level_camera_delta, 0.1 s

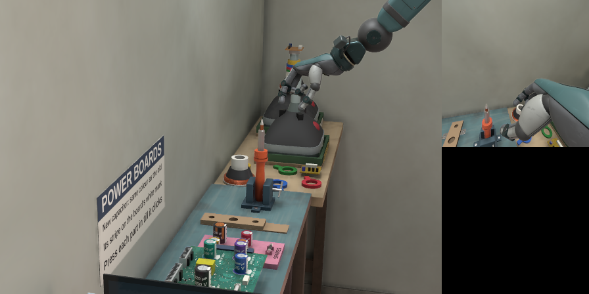R 170 418 1638, -45 84 -32, -64 -5 77, 30, tips 15 16 124, 15 78 126, 6 44 74. Camera 657, 0 31 95, 100 -2 0

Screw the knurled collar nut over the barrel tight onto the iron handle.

done
